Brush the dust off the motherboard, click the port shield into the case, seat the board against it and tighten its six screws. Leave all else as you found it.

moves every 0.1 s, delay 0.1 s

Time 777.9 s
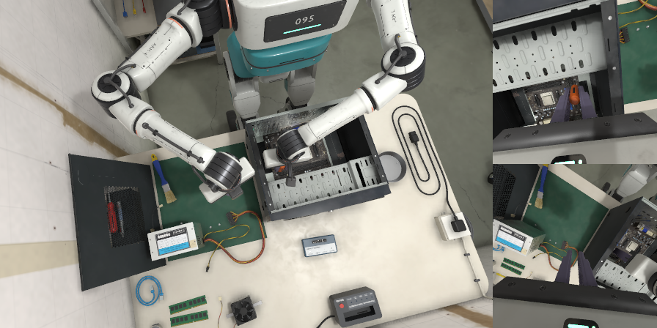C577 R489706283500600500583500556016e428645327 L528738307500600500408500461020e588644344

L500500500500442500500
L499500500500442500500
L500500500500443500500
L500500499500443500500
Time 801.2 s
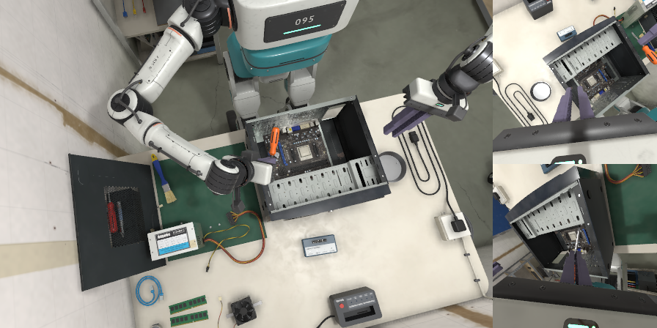C577 R515706304544585530410538523004e427662328 L600688321476595480406482528015e658635395

R475506498488488501500 L517510503495516492500
R475507498487488501500 L516510503495515493500
R475506498487488501500 L516509504495515493500
R475506498488488502500 L517509503495515492500
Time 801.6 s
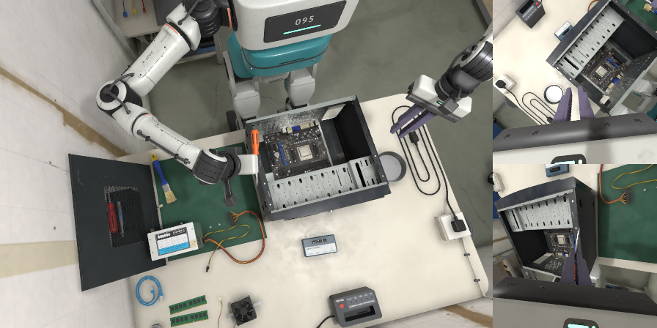C577 R504709303538590520408539499004e420662333 L607693322482596478414496551015e661638399

R481504499490491502500 L513507502497512494500
R491502499 L506504501499505497500
R498500500499499500500
R500500500 L500500500500500500500
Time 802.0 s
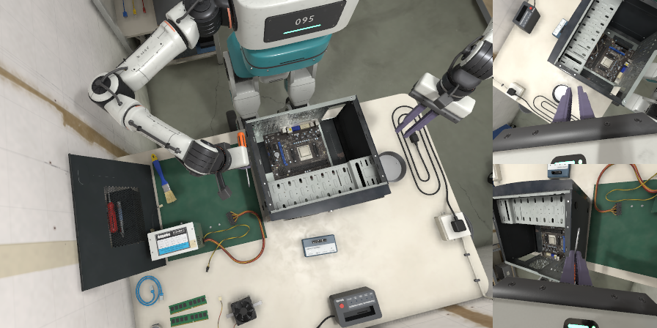C577 R499710303535592515408537487004e416662336 L611695323485596476420503560015e661640401

hold
hold
R492507501496496500500 L507504501498506497500
R485516502493493501500 L515508503496513494500
R485526505493494501500 L517510504495516493500
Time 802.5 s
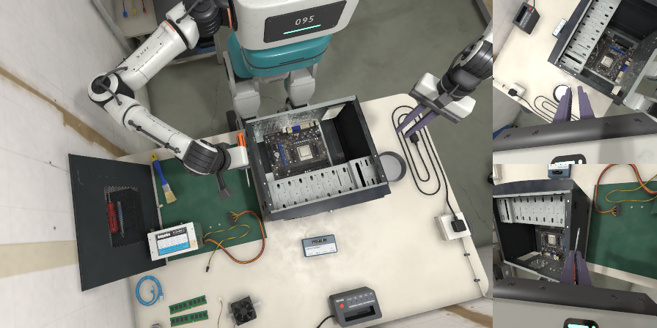C577 R497713303534593513408536482004e413662339 L613696323487596475424506565015e662641404

R490534507495496500500 L516510503495516492500
R494542509498498500500e491505512 L516510502495515492500
R497548512500499500500 L517509503495515493500
R498550513 L517509503495516493500
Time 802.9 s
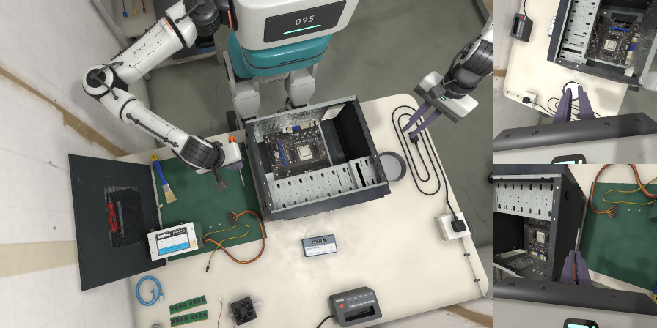C577 R493729306533594509409534475004e410665345 L620700325491595470443520580015e664645410

R498550513 L516510503495516492500
R498548512 L516510503495515492500
R500546511 L516510503495515493500
R505541510 L516509502495515493500
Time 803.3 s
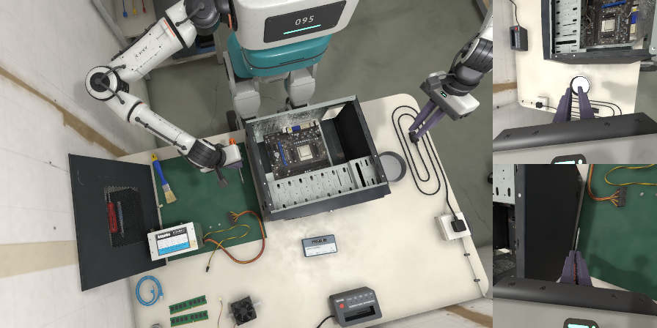C577 R492751312533594509410535475004e409671346 L628704326494593465467531589015e665649417

R508536508 L517509502495516492500
R510531507 L516510503495516492500
R510527506 L515511503495515493500
R507519503 L513517503496512494500
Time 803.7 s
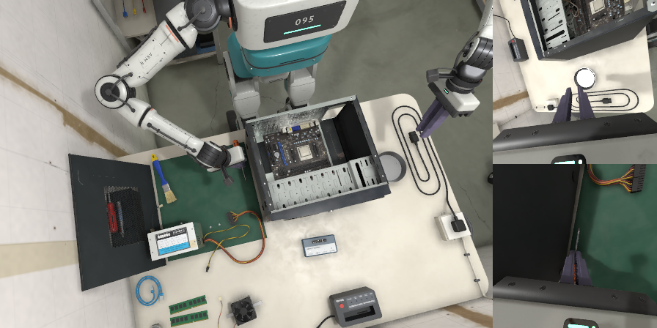C577 R496766315533594509410534475004e413678344 L635709327496591459493541591015e666653425

R503512501 L510524503497509496500
R501507501 L507534504498506497500
R500503500 L505542505499504498500
L502548505
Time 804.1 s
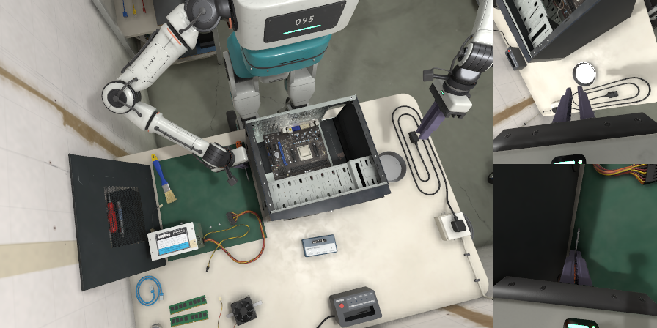C577 R497771316533594509409534475004e414679344 L639724329496590456508544589015e665656430

L501551504
L500552504e502503492
L500551505e502503488
L500551505e501504485
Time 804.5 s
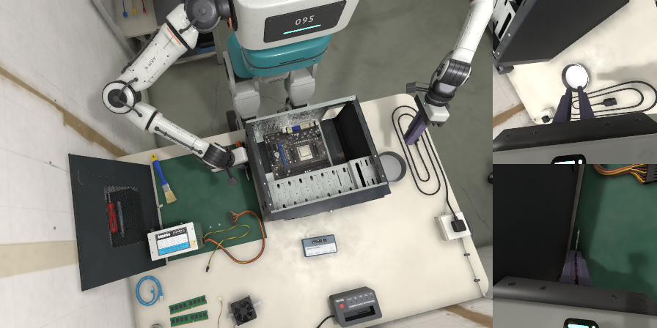C577 R497771316533594509409534475004e414679344 L639744331495590456508544589015e666658426

L500549505e500508484
L500533504e500506487
L500515502
hold
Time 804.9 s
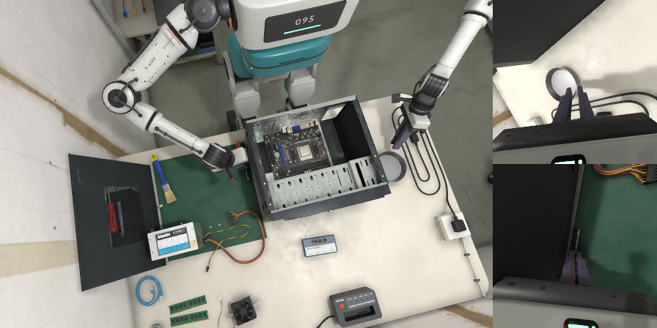C577 R497771316533594509409534475004e414679343 L639761332495590456508544589015e666660421

hold
L501500500
hold
R500500500500500500510 L500500500
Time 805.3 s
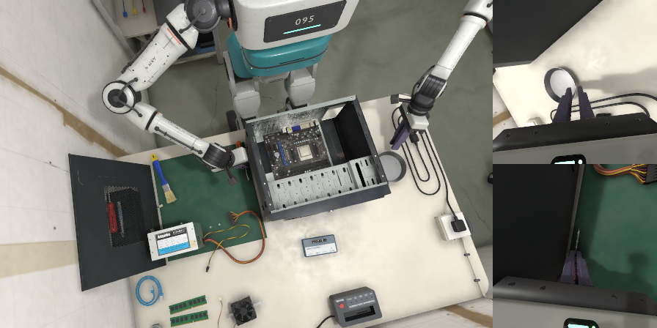C577 R497771316533594509409534475004e414679344 L639762332496590456508544589015e666660421

R500500500500500500509
hold
hold
R500498500
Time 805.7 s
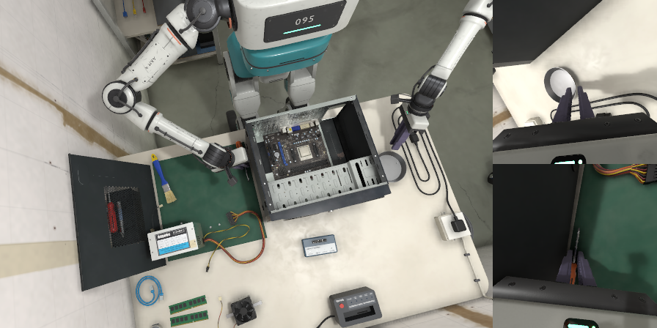C577 R497771316533594509409534475014e414679344 L639762332496590456508544589015e666660421

R496488499
R492477498
R490472498
R488471498e489481507
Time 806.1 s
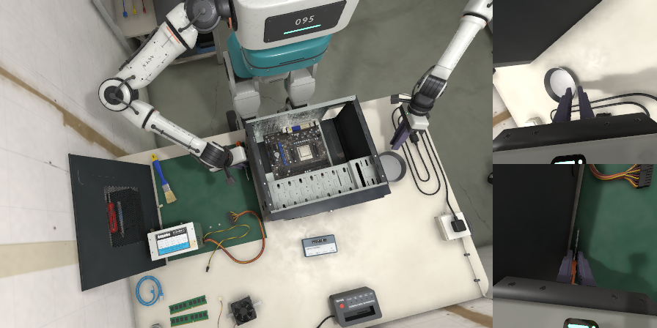C577 R495765315533594509409534475013e411675346 L639762332496590456508544589015e666660421

R484467499
R479463500
R477461500
R477460499500500500540
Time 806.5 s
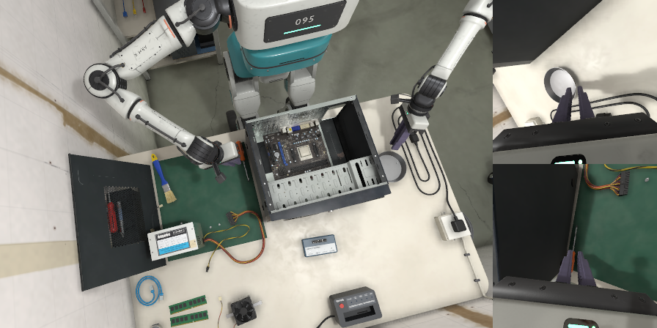C577 R487749315533594509409534475013e405666352 L639762332496590456508544589015e666660421

R478459499500500500540
R478459500501500500540
R478460500501500500540
R480462500501499500538
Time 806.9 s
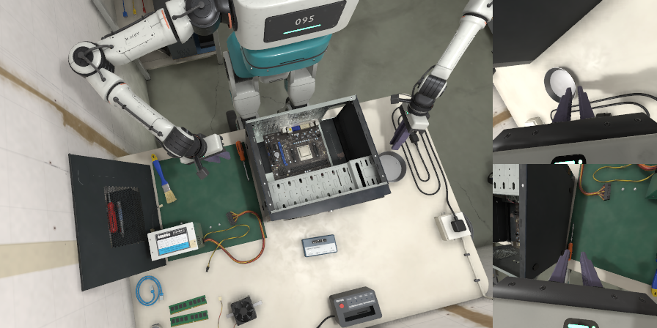C577 R477731314533594508409534475049e400659361 L639762332496590456508544589015e666660421

R487474500
R494488500
R498497500
hold
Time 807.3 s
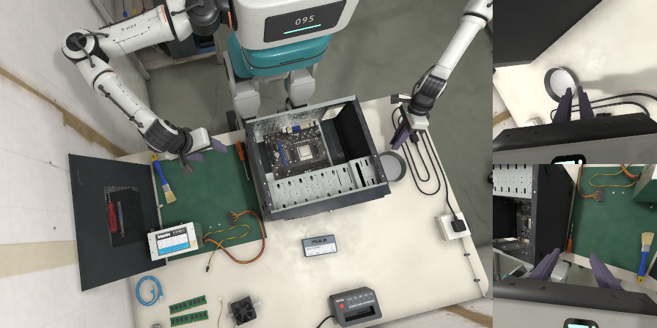C577 R472721314533594509410535475076e399658364 L639762332496590456508544589015e666660421

hold
hold
hold
L499507497
L499514494
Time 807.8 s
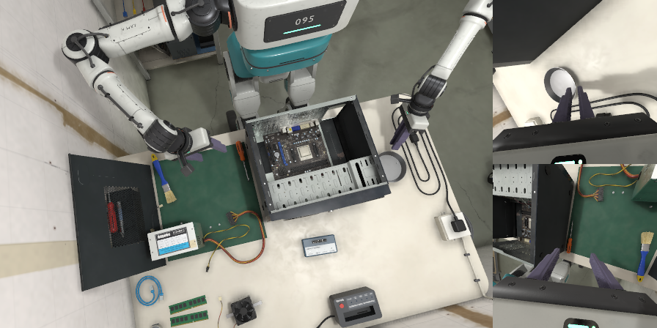C577 R472721314533594509410535475076e399658363 L639763332496590456508544589015e666661419

L499516493
L499514493
L499511494
L499509495
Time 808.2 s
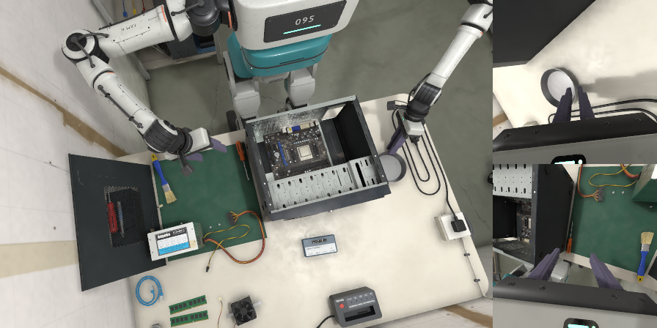C577 R472722314533594509410535475076e399658363 L638769329496590456508544589015e665663413

L500506497
hold
hold
L500500500500500500497
L500500500500500500496
